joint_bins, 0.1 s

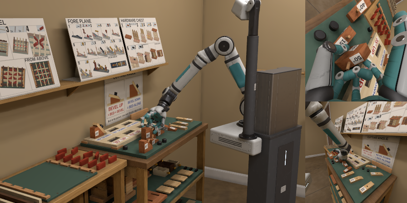R joints -35 19 120 75 47 -37, 386 449 888, -15 75 -64, 97 22 3, 47, tips 0 -41 147, 110 -35 131, 16 22 146, -16 21 146, 20 6 93. Torso joints 541. Base. Camera -1106 1687 1473, 74 -63 -22, -65 -76 0

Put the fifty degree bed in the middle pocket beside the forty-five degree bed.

125 125 130 127 121 135 76 128 128 128 128 128 128 128 128 128 128 128 128 128 128 128 128 128 128 128
